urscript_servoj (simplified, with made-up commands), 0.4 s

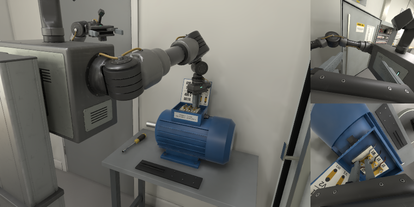R joints 103 12 -129 50 -69 33 61, 679 -267 303, 0 0 -100, -93 37 0, 15. L joints 72 29 -24 116 -58 44 -89, 370 61 673, -46 -89 -7, -88 46 -6, 110. Torso joints 780. Base. Camera -394 -632 701, 81 47 -33, 51 -86 2
right: servoj([1.7960, 0.2104, -2.2596, 0.8642, -1.2041, 0.5790, 1.0667])
right: rq_move(220)
left: servoj([1.2559, 0.5081, -0.4162, 2.0199, -1.0103, 0.7725, -1.5497])
left: rq_move(0)
set_torso([0.780])
set_base([0.000, 0.000, 0.0000])

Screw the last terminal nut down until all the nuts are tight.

right: servoj([1.7954, 0.2098, -2.2593, 0.8634, -1.2042, 0.5785, 1.0672])
right: rq_move(254)
left: servoj([1.2556, 0.5082, -0.4154, 2.0211, -1.0100, 0.7723, -1.5486])
set_base([0.000, 0.000, -0.0001])
